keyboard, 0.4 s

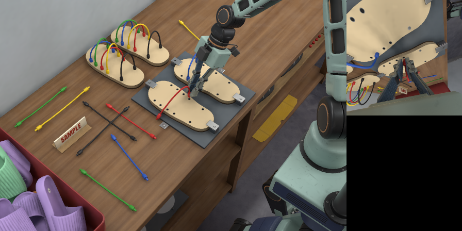R 71 1118 941, -37 89 -26, 56 -1 -83, 10. Base. Camera 1191, 0 80 60, 100 0 0

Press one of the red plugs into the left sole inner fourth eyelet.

> f8 k1 x10
